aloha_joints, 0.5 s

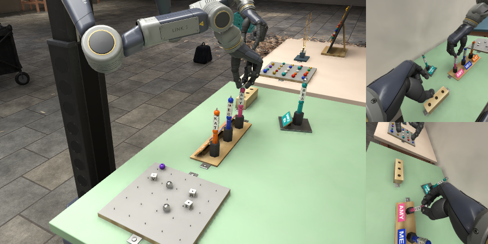R joints 8 45 -59 74 44 -62 -10, 519 74 147, 0 0 -100, 55 84 0, 5, tips 15 36 125, 23 54 125, 6 58 126, -10 40 63, -21 39 57. L joints 68 24 -35 95 62 -92 -30, 451 302 205, 1 -41 -91, -93 33 -15, 18, tips 15 -23 124, 15 -71 126, 6 -43 74, -10 -40 66, -21 -39 59. Torso joints 704. Base. Camera 824 -792 487, -45 76 -47, 86 51 0
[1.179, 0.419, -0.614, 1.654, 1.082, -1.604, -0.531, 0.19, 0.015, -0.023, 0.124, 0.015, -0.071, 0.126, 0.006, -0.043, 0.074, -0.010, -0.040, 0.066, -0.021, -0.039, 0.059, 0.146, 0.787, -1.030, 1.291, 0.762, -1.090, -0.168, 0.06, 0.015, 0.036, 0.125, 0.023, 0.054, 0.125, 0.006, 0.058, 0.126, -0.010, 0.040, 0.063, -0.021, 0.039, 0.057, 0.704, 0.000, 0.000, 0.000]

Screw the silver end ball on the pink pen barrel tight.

[1.179, 0.419, -0.614, 1.653, 1.081, -1.603, -0.531, 0.19, 0.015, -0.023, 0.124, 0.015, -0.070, 0.125, 0.006, -0.043, 0.074, -0.010, -0.040, 0.066, -0.021, -0.039, 0.060, -0.164, 0.726, -0.912, 1.307, -0.003, -1.457, 1.066, 0.00, 0.016, 0.045, 0.122, 0.023, 0.052, 0.125, 0.006, 0.052, 0.124, -0.010, 0.040, 0.058, -0.021, 0.040, 0.053, 0.704, 0.000, 0.000, 0.000]
